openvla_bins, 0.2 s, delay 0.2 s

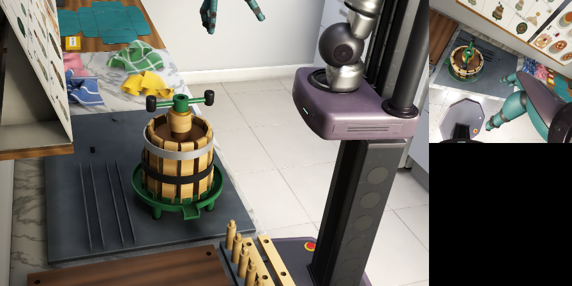R 46 -272 1153, 24 82 52, -97 19 15, 96, tips 15 -12 123, 21 103 125, 4 107 125, -12 106 122, -28 104 102. Base. Camera 791, 7 -84 -54

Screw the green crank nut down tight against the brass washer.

done
